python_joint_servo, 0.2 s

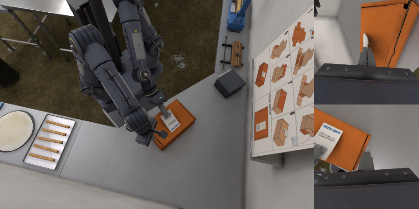R joints -61 33 -67 97 20 59 -38, 479 -153 143, 18 10 -98, 48 -88 -1, 0. L joints -93 39 -53 118 -49 22 -4, 435 -30 140, 74 -1 -67, -67 2 -74, 0. Torso joints 406. Base. Camera 649 -256 948, -32 26 -91, 66 75 -2
right.servo_j([-1.068, 0.582, -1.173, 1.698, 0.340, 1.021, -0.670])
right.gripper.move(0.000)
left.servo_j([-1.619, 0.674, -0.926, 2.061, -0.860, 0.382, -0.063])
left.gripper.move(0.000)
torso.move(0.406)
base.move(0.000, 0.000, 0.000)

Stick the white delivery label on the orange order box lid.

left.servo_j([-1.649, 0.725, -0.950, 2.099, -0.873, 0.327, -0.001])
